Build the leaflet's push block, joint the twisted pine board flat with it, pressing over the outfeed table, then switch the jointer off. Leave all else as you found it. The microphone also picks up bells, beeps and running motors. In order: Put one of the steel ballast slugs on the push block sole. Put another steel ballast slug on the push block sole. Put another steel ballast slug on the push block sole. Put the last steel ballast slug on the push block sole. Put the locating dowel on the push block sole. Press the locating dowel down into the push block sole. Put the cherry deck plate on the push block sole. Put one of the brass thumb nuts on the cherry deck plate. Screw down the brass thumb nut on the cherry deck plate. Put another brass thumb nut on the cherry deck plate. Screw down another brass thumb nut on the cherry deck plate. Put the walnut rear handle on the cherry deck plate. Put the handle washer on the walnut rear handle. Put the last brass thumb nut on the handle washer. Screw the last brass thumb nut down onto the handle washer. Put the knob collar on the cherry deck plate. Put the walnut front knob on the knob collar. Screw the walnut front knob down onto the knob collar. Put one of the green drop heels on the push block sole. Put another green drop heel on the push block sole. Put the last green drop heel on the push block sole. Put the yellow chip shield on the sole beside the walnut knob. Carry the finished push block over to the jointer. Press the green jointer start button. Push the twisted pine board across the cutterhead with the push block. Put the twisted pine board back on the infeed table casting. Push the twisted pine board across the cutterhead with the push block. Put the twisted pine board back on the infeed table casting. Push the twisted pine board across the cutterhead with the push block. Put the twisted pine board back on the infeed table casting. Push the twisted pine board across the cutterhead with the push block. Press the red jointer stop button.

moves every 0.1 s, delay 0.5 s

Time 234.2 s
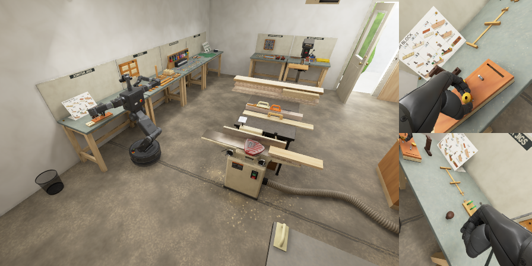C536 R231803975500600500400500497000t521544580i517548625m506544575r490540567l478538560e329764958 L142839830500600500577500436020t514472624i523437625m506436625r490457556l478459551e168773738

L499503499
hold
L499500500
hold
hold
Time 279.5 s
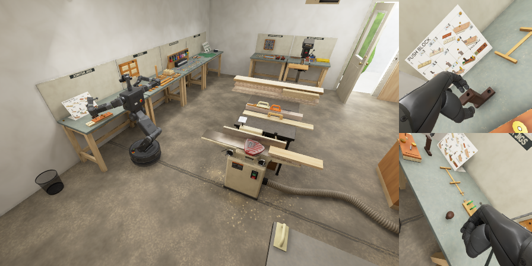C536 R231803975500600500400500497000t521544580i517548625m506544575r490540567l478538560e329764958 L101820840501600500583500444043t515482624i524424625m506424625r490460566l479461560e157782757

hold
hold
hold
hold
hold
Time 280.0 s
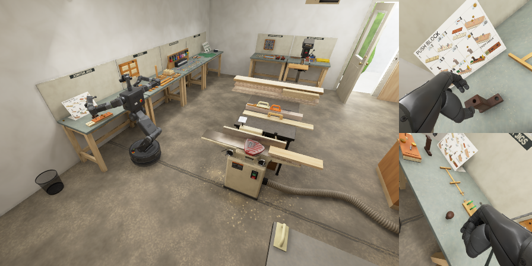C536 R231803975500600500400500497000t521544580i517548625m506544575r490540567l478538560e329764958 L096819841501600500590499456043t515482624i524424625m506424625r490460566l479461560e154781761

L501506500
L502513500500500501500
L502521500
L501525499
L500528499e501507501
L500527499
L500522500
L500517500
L500508499
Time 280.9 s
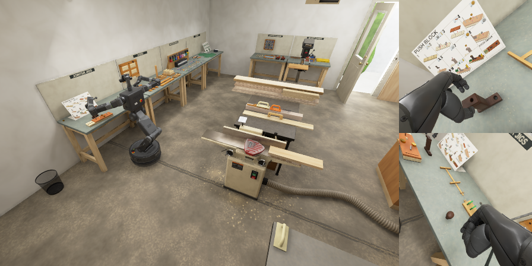C536 R231803975500600500400500497000t521544580i517548625m506544575r490540567l478538560e329764958 L096823841500600500590500455043t515482624i524424625m506424625r490460566l479461560e155783761

hold
hold
L500502499t500496500i500503500m500502500
Lt500494500i500505500m500504500
Lm500504500
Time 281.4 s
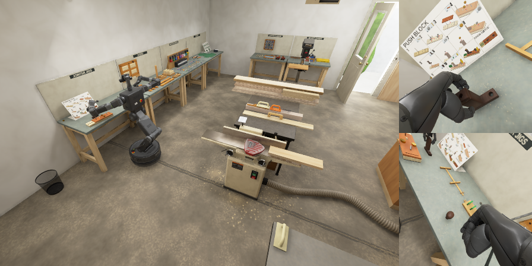C536 R231803975500600500400500497000t521544580i517548625m506544575r490540567l478538560e329764958 L096835842500600500589500455043t515482624i524424625m506424625r490460566l479461560e156787761

Lt500496500i500505500m500504500
Lt500496500i500504500m500504500
Li500504500m500504500
Lt500496500i500504500m500504500
Lt500496500i500505500m500504500
